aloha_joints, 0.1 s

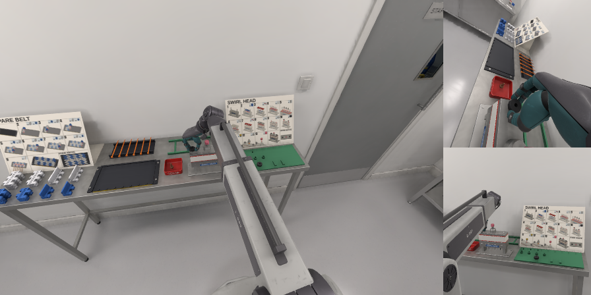R joints -5 96 155 32 -76 -60, 717 157 162, -1 0 -100, 47 88 0, 22, tips 15 28 122, 24 64 123, 6 65 122, -8 30 73, -17 31 65. Torso joints 680. Base. Head -12 43. Camera 35 154 786, 72 -15 -68, -21 -98 0
[-0.081, 1.669, 0.155, 0.551, -1.333, -1.040, 0.23, 0.015, 0.028, 0.122, 0.024, 0.064, 0.123, 0.006, 0.065, 0.122, -0.008, 0.030, 0.073, -0.017, 0.031, 0.065, 0.680, 0.000, 0.000, 0.000, -0.210, 0.750]

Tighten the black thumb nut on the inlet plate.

[-0.144, 1.676, 0.112, 0.283, -1.093, -0.472, 0.07, 0.016, 0.043, 0.117, 0.023, 0.056, 0.121, 0.006, 0.057, 0.119, -0.008, 0.029, 0.069, -0.016, 0.030, 0.061, 0.680, 0.000, 0.000, 0.000, -0.209, 0.750]
